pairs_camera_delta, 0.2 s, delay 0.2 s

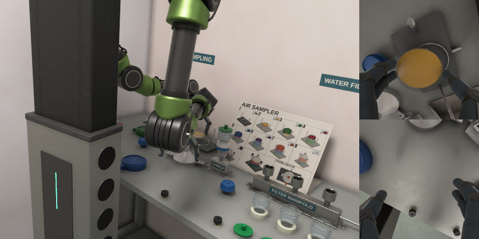R -2 136 1159, -10 95 30, 100 10 1, 122, tips 0 -70 145, 12 69 147, -12 69 147. L 86 62 1517, -10 95 29, 95 1 30, 81, tips 0 50 146, 12 -47 147, -12 -47 147. Base. Camera 582, 9 -95 -30

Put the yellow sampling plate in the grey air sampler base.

R: position x=+0 y=+0 z=+0 grip=-1 thumb thumb_x=+0 thumb_y=+0 thumb_z=+0 index index_x=+0 index_y=+0 index_z=+0 middle middle_x=+0 middle_y=+0 middle_z=+0 | L: position x=+24 y=+18 z=+18 rotation rx=+0.1 ry=+2.0 rz=+0.3 grip=-15 thumb thumb_x=+0 thumb_y=-8 thumb_z=+0 index index_x=+0 index_y=+8 index_z=+0 middle middle_x=+0 middle_y=+8 middle_z=+0 | base forward=+0 left=+0 turn_left=+0.0
